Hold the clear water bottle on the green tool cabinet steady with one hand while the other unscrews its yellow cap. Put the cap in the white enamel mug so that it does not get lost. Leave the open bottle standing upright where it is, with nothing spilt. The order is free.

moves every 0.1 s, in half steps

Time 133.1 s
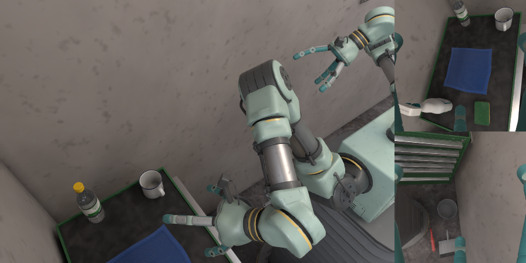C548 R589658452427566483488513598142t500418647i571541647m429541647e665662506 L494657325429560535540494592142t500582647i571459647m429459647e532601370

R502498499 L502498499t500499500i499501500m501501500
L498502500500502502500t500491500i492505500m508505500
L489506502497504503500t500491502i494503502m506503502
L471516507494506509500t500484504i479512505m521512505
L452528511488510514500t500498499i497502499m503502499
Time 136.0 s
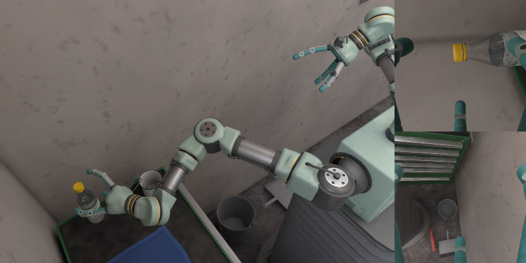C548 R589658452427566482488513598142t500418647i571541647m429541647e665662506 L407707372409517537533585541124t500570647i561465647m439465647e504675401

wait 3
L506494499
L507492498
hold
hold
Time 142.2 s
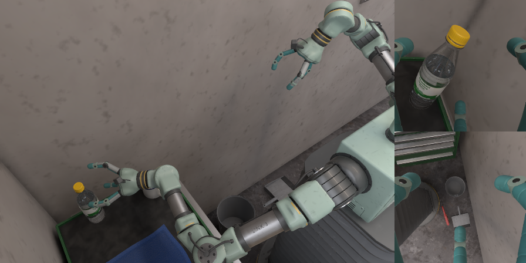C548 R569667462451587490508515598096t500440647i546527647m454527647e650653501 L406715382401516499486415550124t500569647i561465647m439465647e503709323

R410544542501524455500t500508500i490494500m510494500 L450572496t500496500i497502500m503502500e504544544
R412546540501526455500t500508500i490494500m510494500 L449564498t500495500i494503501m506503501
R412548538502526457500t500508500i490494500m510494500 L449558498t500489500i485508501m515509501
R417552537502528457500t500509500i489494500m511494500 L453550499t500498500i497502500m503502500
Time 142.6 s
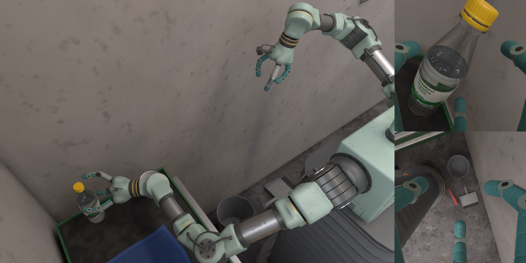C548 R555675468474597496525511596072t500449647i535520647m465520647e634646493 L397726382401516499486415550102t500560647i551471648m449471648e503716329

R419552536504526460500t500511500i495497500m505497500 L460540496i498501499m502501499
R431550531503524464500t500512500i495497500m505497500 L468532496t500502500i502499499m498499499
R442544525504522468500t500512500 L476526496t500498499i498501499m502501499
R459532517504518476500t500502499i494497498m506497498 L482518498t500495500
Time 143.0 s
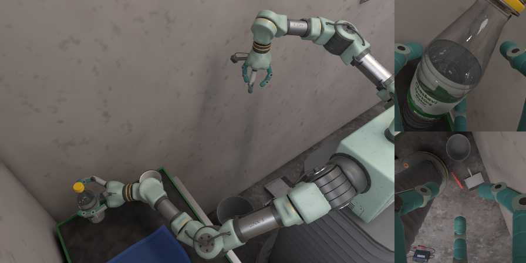C548 R544684473495600499539503592053t500463647i529517647m471517647e618642481 L391733382401516500486415550102t500561647i550471647m450471647e503719336

R474522512504514484500t500509497i485492495m515492495 L488514499t500494500i496502500m504502500
R488512505t500503499i497498499m503498499 L490510498t500495500i496502500m504502500
Rt500511498i492495497m508495497 L490510500i496503500m504503500
Rt500500502i508504503m492504503 L490510498t500498500i496503500m504502500
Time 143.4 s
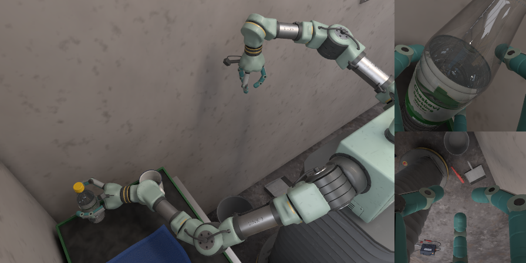C548 R541686474500600500543500590038t500468645i522512644m478512644e611643475 L389735382401516500486415550093t500556647i547473647m453473647e503720339

R504498499500500500500i507504502m493504502 L490508498t500494500i496503500m504503500
L492504498t500492500i496502500m504502500
L492502498i496502500m504502500
L492500498t500496500i496502500m504502500
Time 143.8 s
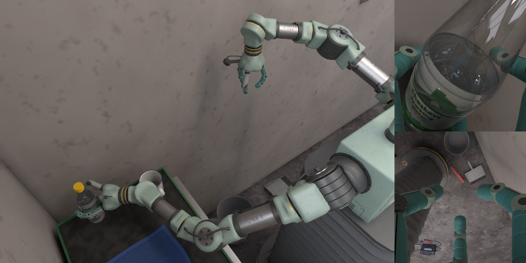C548 R541686475500600500543500590049t500467647i528516646m472516646e611643475 L386737382401516500486415550081t500548647i542476647m458476647e503721342

R504498499 L494498499t500495500i496502500m504502500
L497496497t500495500i496502500m504502500
L497494497t500495500i496502500m504502500
L497496497t500495500i496503500m504503500
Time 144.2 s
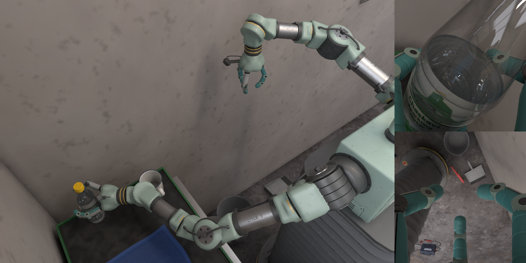C548 R541686475500600500543500590049t500467647i528516646m472516646e611643475 L385737381401516500486415550070t500543647i538478647m462478647e503721343

L497496497t500495500i496503500m504503500
L498496500t500495500i496503500m504503500
L498496500t500495500i495502500m505502500
Lt500495500i495502500m505502500
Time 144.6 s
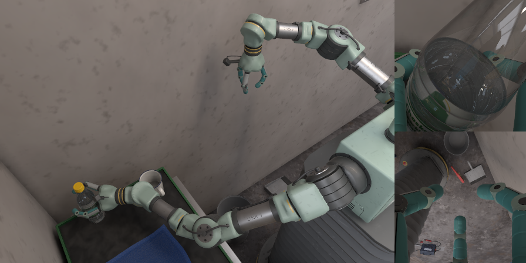C548 R541686475500600500543500590049t500467647i528516646m472516646e611643475 L384737381401516500486415550061t500537647i534481647m466481647e502720345

L500496498t500495500i495502500m505502500
Li500501500m504503500
Lt500495498i493504498m507504498
Lt500489496i485509494m514508494
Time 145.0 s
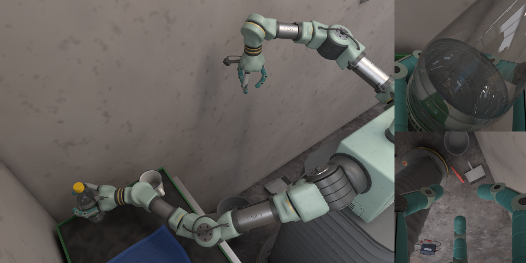C548 R541686475500600500543500590049t500467647i528516646m472516646e611643475 L383737381401516500486415550050t500532646i530483646m472484646e502720345

Lt500488496i483510494m515509494
Lt500485494i480511491m518511491
Lt500487494i483509491m517509491
Lt500485494i479511490m519509491
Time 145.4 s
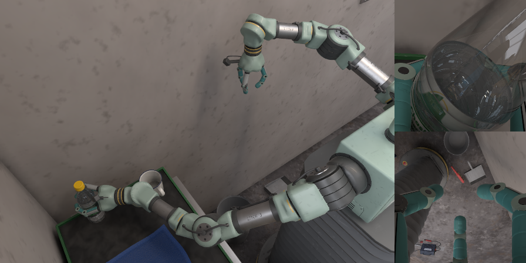C548 R541686475500600500543500590049t500467647i528516646m472516646e611643475 L383737381401516500486415550018t500518641i516491640m486495639e502720345

Lt500488496m514504495
Lt500492498m511501498
Lt500494499i484510492m509498499
Lt500496499i484511491m510498497
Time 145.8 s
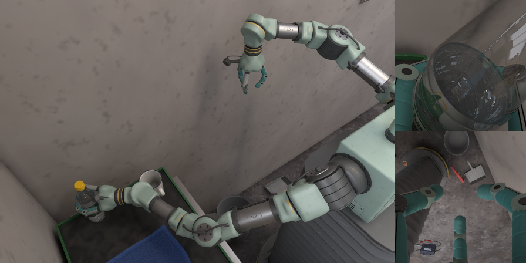C548 R541686475500600500543500590049t500467647i528516646m472516646e611643475 L383737381401516500486415550008t500511639i513493640m490499639e502720345

Li484510492m511498496
hold
hold
Lt500497500m512497496
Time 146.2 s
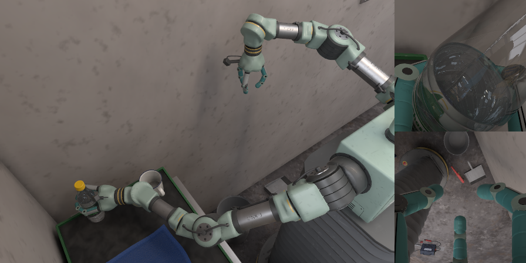C548 R541686475500600500543500590049t500467647i528516646m472516646e611643475 L383737381401516500486415550008t500511639i513493640m490498639e502720345

Li485509492
R509496498
Lt500495498m513496496
R509496498
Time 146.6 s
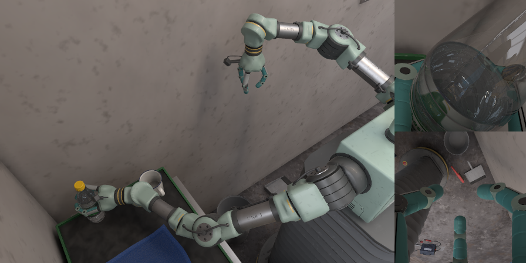C548 R541686475500600500543500590049t500467647i528516646m472516646e611642475 L383737381401516500486415550011t500513641i516492641m490498639e502720345

Li482511491m513495496
hold
Li482512490m513494496
hold
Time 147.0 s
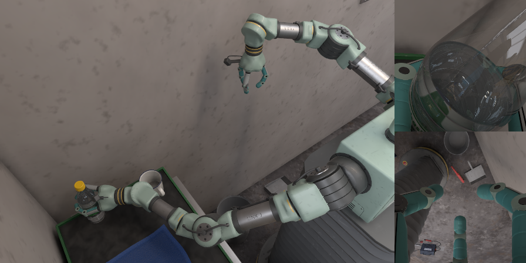C548 R542686474500600500543500590049t500467647i528516646m472516646e611642475 L383737381401516500486415550012t500513641i517492641m490498639e502720345

R504498499500508500500 L504494499t500491495i478514487m516495493
R504498499500530500500 L504488499t501490495i478515487m517495493
R504498499500560500500 L504478499
R505498497500596500500e490516498 L504462499i478515487
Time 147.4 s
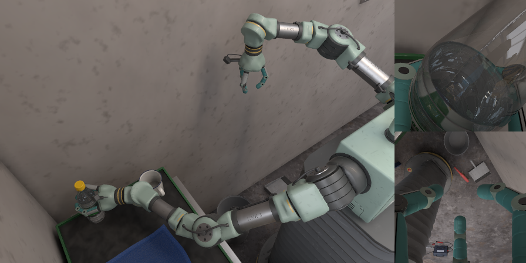C548 R541686475500600500559500581049t500467647i528516646m472516646e611643475 L383737382401516500486415550011t500512640i516492640m491498638e502720345

R507498498500622500500 L504444499
R509498498500638500500 L507428498t501493496m517494494
R508496500502644500500 L507416498
R507498498502648500500e484524496 L507410498
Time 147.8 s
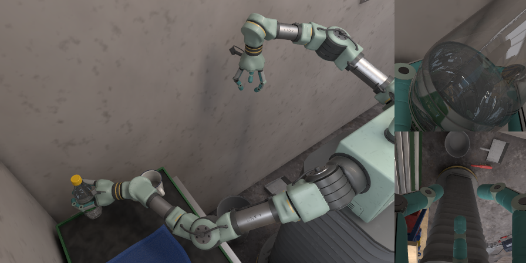C548 R542686475500600500598500519049t500467647i528516646m472516646e611645476 L383727381401516499486414550010t500511639i516492640m491498639e501717342

R505498497500648500500 L504408499t501495498i478515486m517493493
R505500497500648500500 L504408499
R504498499500648500500 L506410499
R506498499500648500500 L508410502t501495499i478515487m517492494
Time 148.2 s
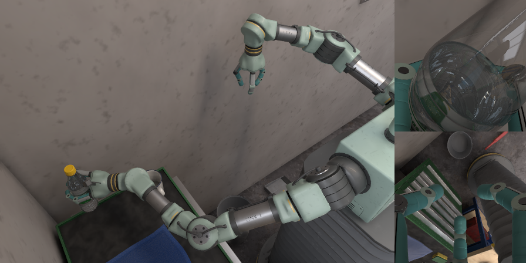C548 R541686475500600500587500450049t500467647i528516646m472516646e610648477 L383715381401516499486414550010t500511639i516492639m491497638e499711340

R507496498500648500500e492502492 L516414504e486462499
R507498498500648500500 L528422513e488468497
R506498499502648500500e494496490 L546436523e494476492
R504498499502648500500 L567452539e498490493
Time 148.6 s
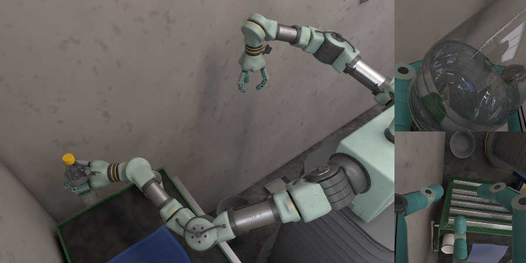C548 R542686474500600500513500401049t500467647i528516646m472516646e609649477 L387702384401515500486414550011t500512640i516492639m491496639e497705337

R504498499500648500500e492500492 L586468552499502498500e500500492
R504498499500648500500 L603480566499504498500t501494497i478516487m517492494e502506499
R507498498500648500500e494500492 L616488573e503512505
R507498498500648500500e494498492 L621492579500504500500e503516513
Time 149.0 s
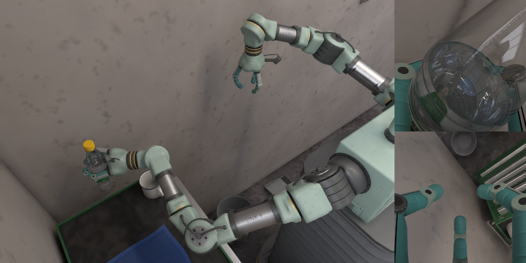C548 R541686474501600500437500423049t500467647i528516646m472516646e609649477 L403699394401516501487415551010t500511640i516492640m491496639e497705335

R506498499500648500500 L625496580500504500500t501495498e503520523
R506496499500648502500e494498492 L625496580500506500500e504522534
R504498499500642500500 L625496580500506500500e502526544
R505498497500622500500 L624496582500506498500e502528552
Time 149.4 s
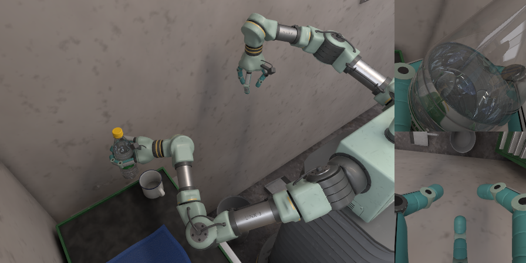C548 R542686475500600500400500492049t500467647i528516646m472516646e609649477 L422699407401516504489415551011t500512640i516492639m491496639e498708338

R504498499500596500500 L624494582500506498500e500526560
R505498497500560500500 L624494582500508498500t501495498m516492495e502524568
L624494582500508500500t501495498e503524573
L624496582500510500500t501495498e507526580
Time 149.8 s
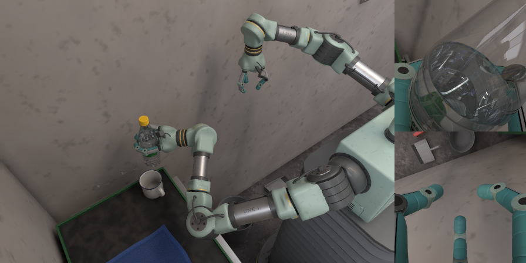C548 R541686474501600500403501526049t500467647i528516646m472516646e609650477 L441699420402516508491415551011t500512640i516492639m490496640e498712347

L626498582500510500500t501494498i478515487m516492494e510528587
L624504582500510500500t501494497e515530590
L625508580500510500500t502494497e521532593
L623516579500510500500t502494497e529538593
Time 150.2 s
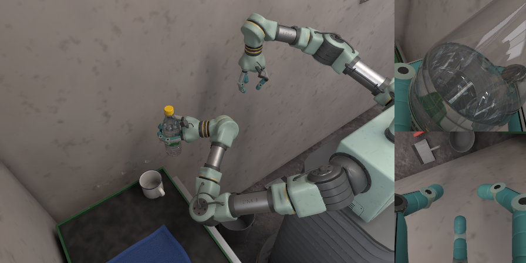C548 R541686474501600500403501526049t500467647i528516646m472516646e609650477 L460701433402515514494415552011t500512640i516492639m491496639e500716360

L621524579500512498500t502495498e537546593
L619534578500512498500t502494498e558570592
L617540576500512498500t502494498m515492495e587596593
L616546573498512500500t502494497e601602584
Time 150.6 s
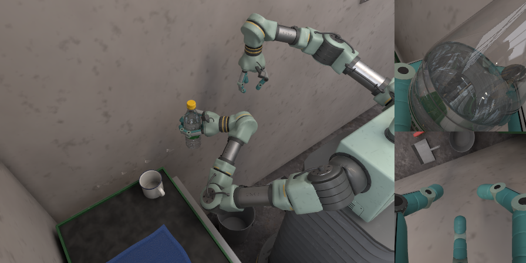C548 R541686474501600500403501526049t500467647i528516646m472516646e609650476 L478707446404516521497414551011t500512641i516492639m491496639e508726375

L616548571498512500500t502494497e598586573
L615552571498514500500t502494497
L615552571500514500500t502494497
R504498499 L615552571500516500500t502494497
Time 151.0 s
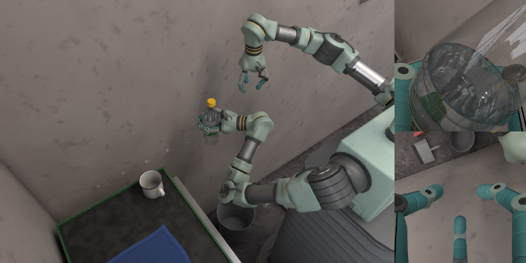C548 R542686474501600500403501526049t500467647i528516646m472516646e608650476 L496716458405516528501415552011t500512640i516492639m490496639e524739386

L615552571500516500500t502494497
L615550571500516500500t502495498e560522550
L614546573500516500500t502495498e558514551
L614540573500518500500t502495498e555508552
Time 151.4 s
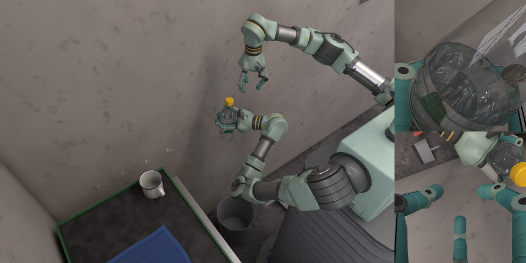C548 R541686475501600500403501526049t500467647i528516646m472516646e608650476 L512724468408515535505415552011t500512640i516492639m490496639e535744393

L611532570500518498500t502495498e555502552
L600522561499516498500t502495498e550498549
L586514552499514498500t502495498
L565506538t502495498
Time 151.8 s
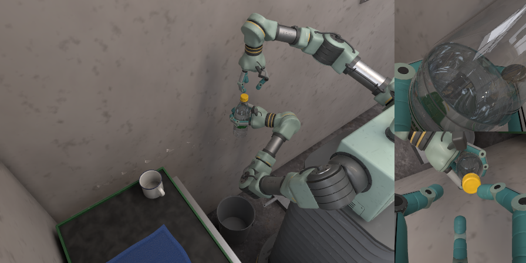C548 R542686475501600500403501526049t500467647i528516646m472516646e608650476 L528729479411516543509415551011t500512640i516492639m490496639e544745401

L545504525500508500500t502494498
L526500512t502494497
Lt502494497
Lt502494497
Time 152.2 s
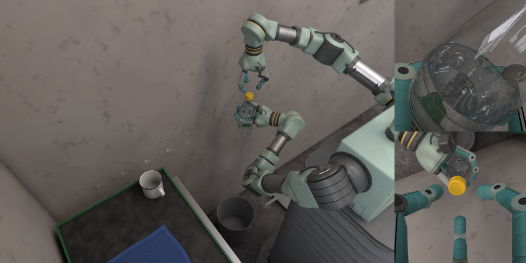C548 R542686475500600500403501526049t500467647i528516646m472516646e608650476 L534730483412515546511414550011t500512640i516492639m490496639e547745403

L502494499t502495498
Lt502495498
Lt502495498
R505502497 Lt502494497
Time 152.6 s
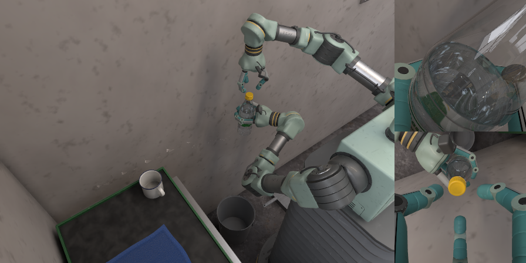C548 R542686475501600500403501526049t500467647i528516646m472516646e608650476 L534730483412515546511414550011t500512640i516492639m490496639e547745403

R507510498500500502500 Lt502494497
R506524499 Lt502494498
R508538502499500504500 Lt502495498
R508548502 Lt502495498
